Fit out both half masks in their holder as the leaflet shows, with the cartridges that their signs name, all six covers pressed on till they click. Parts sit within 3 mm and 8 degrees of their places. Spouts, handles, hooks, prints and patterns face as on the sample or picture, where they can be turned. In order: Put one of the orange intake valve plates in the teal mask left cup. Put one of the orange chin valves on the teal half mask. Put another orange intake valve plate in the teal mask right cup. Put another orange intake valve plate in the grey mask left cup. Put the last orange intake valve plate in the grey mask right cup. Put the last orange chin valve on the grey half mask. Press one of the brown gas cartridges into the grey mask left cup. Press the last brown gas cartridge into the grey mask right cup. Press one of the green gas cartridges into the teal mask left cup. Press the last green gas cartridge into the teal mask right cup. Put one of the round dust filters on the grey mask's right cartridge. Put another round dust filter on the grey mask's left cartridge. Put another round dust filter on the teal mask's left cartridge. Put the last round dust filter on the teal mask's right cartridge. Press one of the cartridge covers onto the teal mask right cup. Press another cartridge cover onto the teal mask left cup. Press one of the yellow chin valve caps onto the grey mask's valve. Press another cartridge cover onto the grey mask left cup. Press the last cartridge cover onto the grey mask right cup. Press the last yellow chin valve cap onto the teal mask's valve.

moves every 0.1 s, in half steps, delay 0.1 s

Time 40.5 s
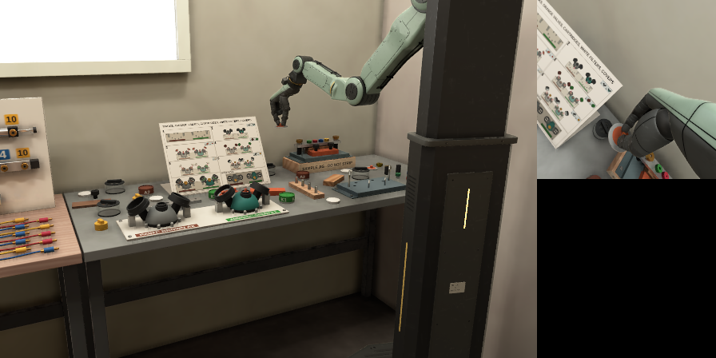C516 R516584764505600496434506575000t519544649i521571650m508553580r487549571e582543676

B500500503
B500500510
B500500521
B500500532
R496500498 B500500542
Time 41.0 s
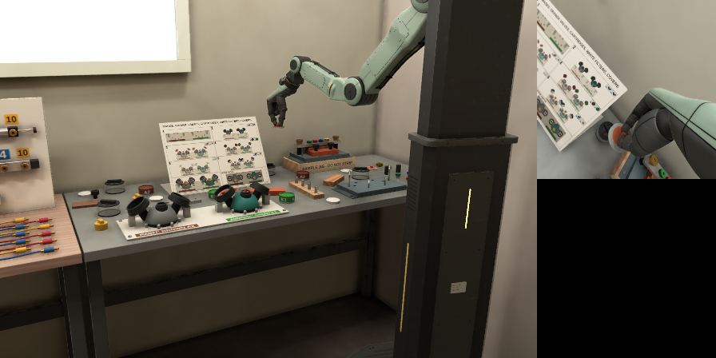C516 R511584761505600496432506573000t519544649i521571650m508553580r487549571e580543675

B500500549
B500500555
B500500559
R501498497 B500500560
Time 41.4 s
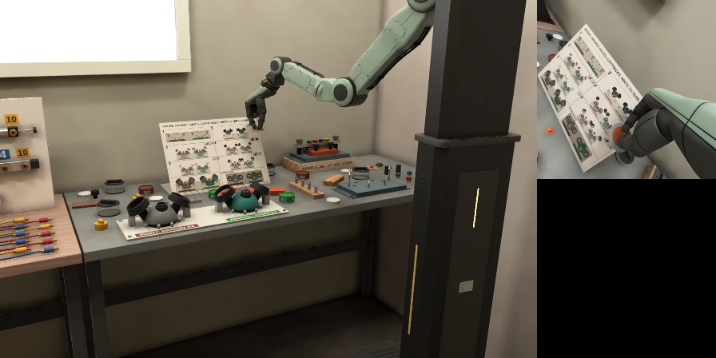C516 R487584742506600497422506562000t519544649i521571650m508553580r487549571e569543668

B500500560
B500500559
R500500500 B500500555
B500500548
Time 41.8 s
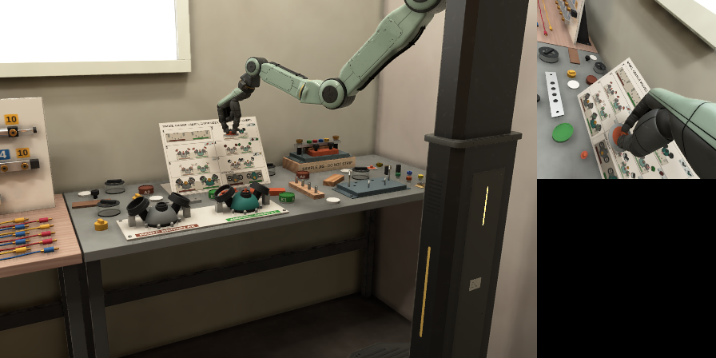C516 R463584714506600498412506546000t519544649i521571650m508553580r487549571e557543656

R501500502 B500500540
B500500531
R503500503 B500500521
B500500510
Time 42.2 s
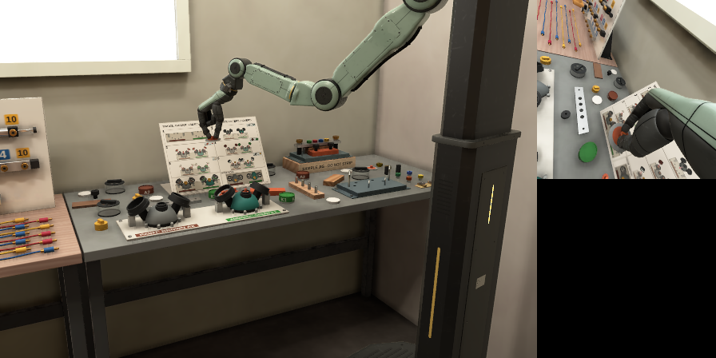C516 R449584693506600499406506535000t519544649i521571650m508553580r487549571e550543647

R503500503 B502500505
B507500510
B513500519
R496502499 B519500529
